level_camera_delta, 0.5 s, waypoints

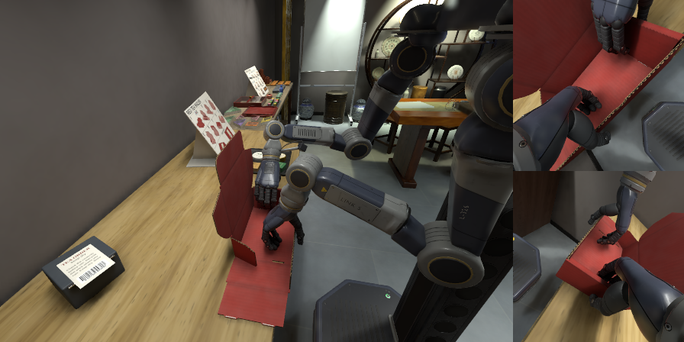R 37 489 647, 0 100 1, -21 1 -98, 24, tips 16 30 123, 21 69 125, 4 70 125, -13 69 121, -28 69 109. L 70 489 467, 32 94 -14, 85 -35 -38, 50, tips 15 -15 124, 21 -79 125, 4 -81 125, -12 -80 122, -28 -81 109. Base. Camera 1317, -2 49 87, 100 4 0

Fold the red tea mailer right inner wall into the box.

R499500506499500500481t501511498i500488497m500494499r500499500l500497500 L499509499499500498513t499499500i501477499m499495502r500500500l500500500 B500500500
